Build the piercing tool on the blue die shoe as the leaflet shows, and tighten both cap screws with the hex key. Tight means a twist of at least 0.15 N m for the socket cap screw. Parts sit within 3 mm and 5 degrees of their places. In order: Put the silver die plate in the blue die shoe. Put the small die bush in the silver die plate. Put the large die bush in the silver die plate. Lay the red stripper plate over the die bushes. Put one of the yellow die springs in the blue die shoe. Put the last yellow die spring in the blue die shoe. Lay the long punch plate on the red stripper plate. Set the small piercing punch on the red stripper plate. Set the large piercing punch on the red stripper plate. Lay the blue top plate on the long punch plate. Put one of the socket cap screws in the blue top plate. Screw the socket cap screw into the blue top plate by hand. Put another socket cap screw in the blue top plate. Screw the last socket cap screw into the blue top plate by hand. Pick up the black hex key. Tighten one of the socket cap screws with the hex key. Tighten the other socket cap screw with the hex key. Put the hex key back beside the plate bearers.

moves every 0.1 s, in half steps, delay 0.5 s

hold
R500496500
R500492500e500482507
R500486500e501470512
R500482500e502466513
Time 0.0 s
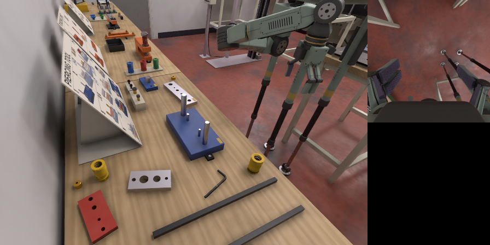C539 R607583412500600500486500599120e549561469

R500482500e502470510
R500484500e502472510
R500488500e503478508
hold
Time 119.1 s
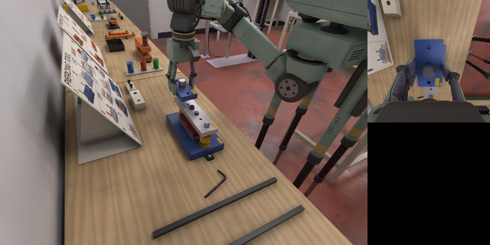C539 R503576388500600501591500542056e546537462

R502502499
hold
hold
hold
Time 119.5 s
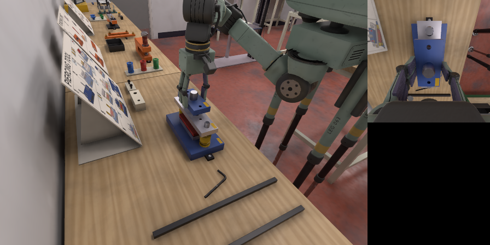C539 R510579376500600500591500541056e540541458

hold
R501496502
R501500502
R501504502
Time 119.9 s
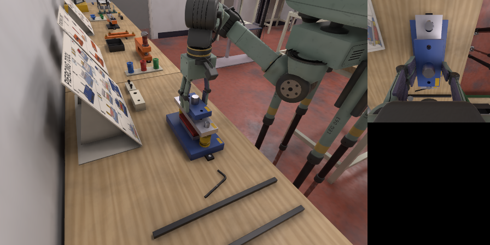C539 R510581375500600500591500541056e540542458

R501504502
R498504501
R498502501
R500504500
R503502500
R501500502
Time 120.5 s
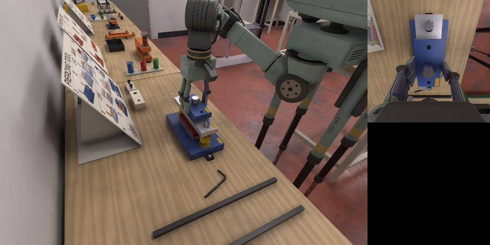C539 R510583375500600500591500541056e540542458

R500498500
R500498500
hold
hold
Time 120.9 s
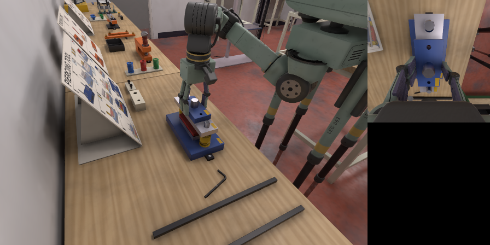C539 R510585375500600500591500541056e539543459

R500494500
hold
hold
hold
R500500500500500500512
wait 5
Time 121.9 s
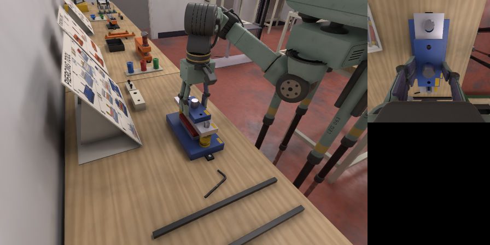C539 R510585375500600500591500541056e539543459

R500498500
R500494500
R503484500
R503468500
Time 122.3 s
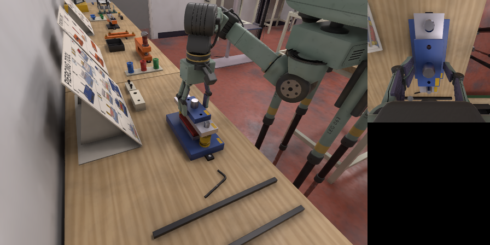C539 R510585375500600500591500541068e539543459

R498456501501500502500
R493450505500500503500
R486454512499498508500
R477466526497498517500
R465482537496498525461
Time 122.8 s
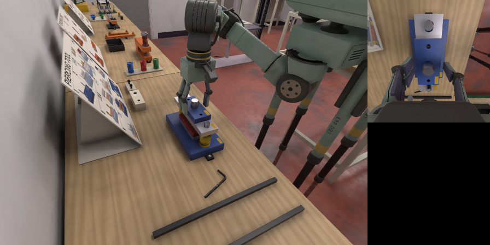C539 R510581376500600500591500541068e540542458

R454500549496496532500
R446510555497494537500
R444514559498494536500
R443514562502494530500
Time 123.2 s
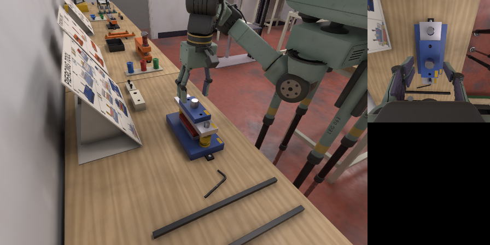C539 R508572378494600499591506542068e542539459

R443516562505496524500
R443520562507496517500
R445522561509496509500
R445522561511496505500
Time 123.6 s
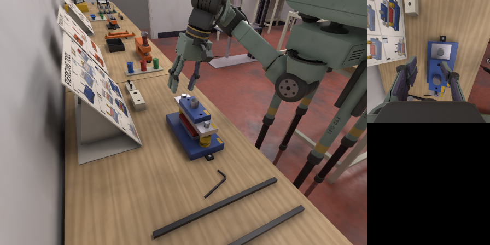C539 R497573389470595496585529544047e549545470

R445522561510496503500
R445522561510496503500
R446522562508498501500
R446522562507498503500
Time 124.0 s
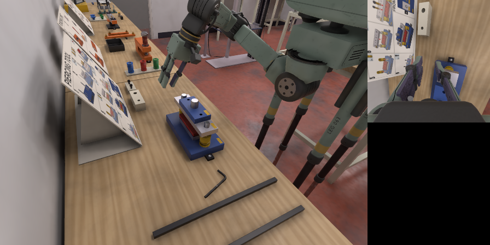C539 R485577402459591498579537549029e554551477

R446522562508496504500
R445522561510496503500
R445522558508496501500
R445522561507496500500
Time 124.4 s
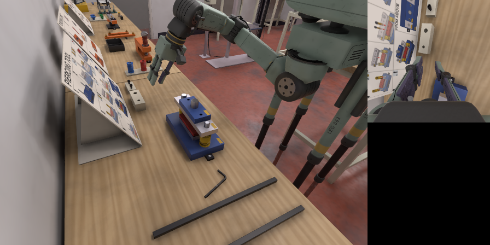C539 R474582415458591503577534553029e555554479

R446524562506496498500
R445522561506496491500
R447524560503496480500
R448522559499496471500
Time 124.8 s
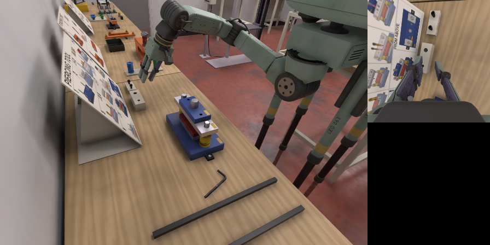C539 R463586428456590507576532557029e555558480

R448522559496496463500
R452520556494496460500
R457518547495496465500
R468514537495496472500
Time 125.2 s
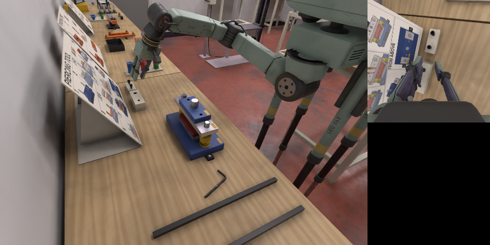C539 R452591441463593508576525560029e551559477

R478508525496498481500
R486504515498498487500
R492502506
hold
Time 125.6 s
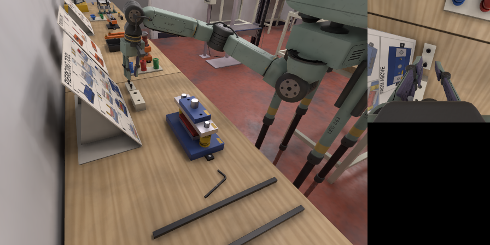C539 R442596452489599503578507562029e535559462

hold
hold
R499504498
R498510497
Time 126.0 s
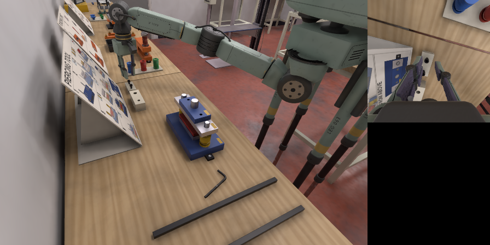C539 R439597456500600500577500564029e526559449

R498520497499502498500
R498526497
R498526497
R499520498
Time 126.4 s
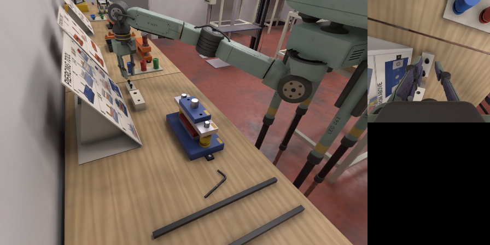C539 R439598456499600501577500564029e526559449

R500510500
R500504500
hold
R500500500500500500471
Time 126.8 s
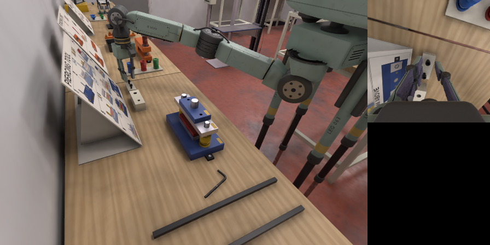C539 R438602455500600500578500563029e526561449

hold
hold
hold
hold
hold
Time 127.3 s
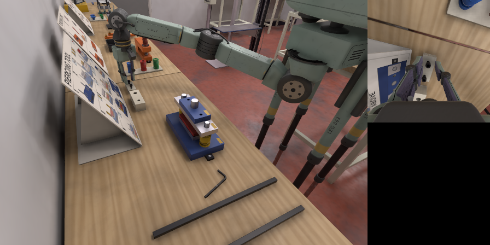C539 R438604455500600500578500563029e526562450

hold
hold
hold
hold
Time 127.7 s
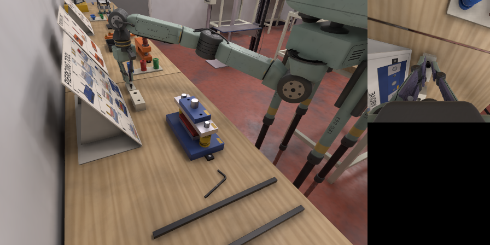C539 R438604455500600500578500563011e526562450

R500494500
R500486500
R500472500
R500462497500498500500
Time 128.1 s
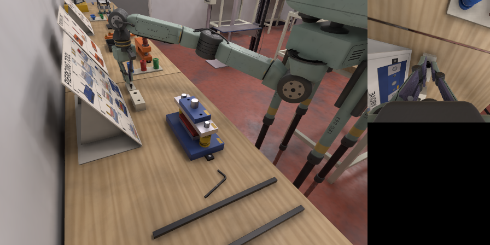C539 R438604455500600500578500563010e526562450

R509456491500494500500
R516456481500488500500
R529460468500478500500
R541466454500468500500
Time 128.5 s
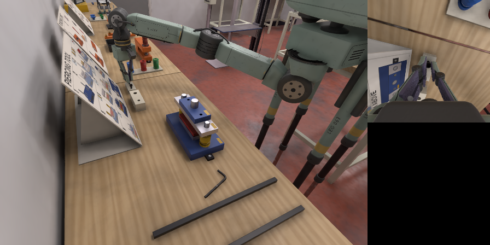C539 R438602455500600500578500563010e526560449

R551474444500462500500
R555476439499460498500
R555478436498458497500e532478531
R556478434498456497500
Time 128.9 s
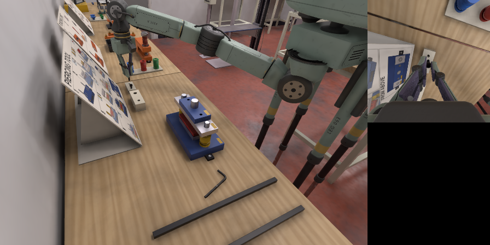C539 R440593453500600500574500568010e528556451

R555478436499458498500
R555478436499458498500
R553478436499458498500
R554476435499458498500
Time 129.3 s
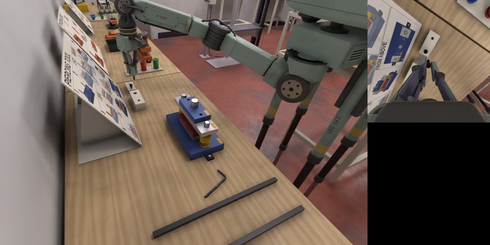C539 R450587441499600501553500585010e536553460

R556476434499456498500
R557476435499456498500
R555478436499458498500
R554478438499458498500
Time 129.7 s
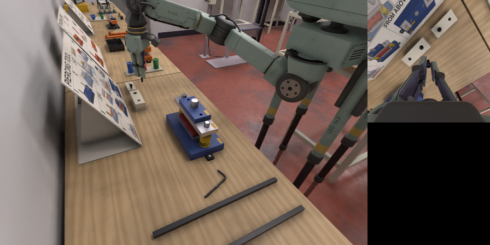C539 R462583428499600501526499597010e540550464

R553478436500458497500
R554478435500456497500
R554478435500458500500
R554478438499458498500
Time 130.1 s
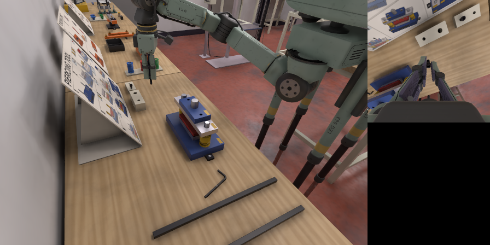C539 R473578415499600500495500600010e541549465

R555476436499458498500
R554478438499458498500
R555478436500458500500e487488475
R557478435500456500500e485484469
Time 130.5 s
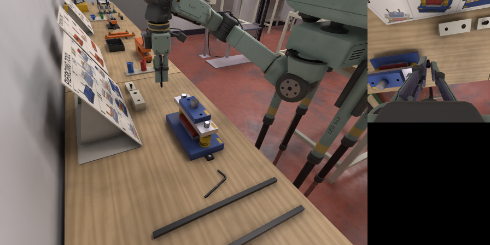C539 R484573401500600501465499594010e540547462

R558482432499456498500e483488465
R558490432499456498500
R555504436502458499500
R550516443500462500500
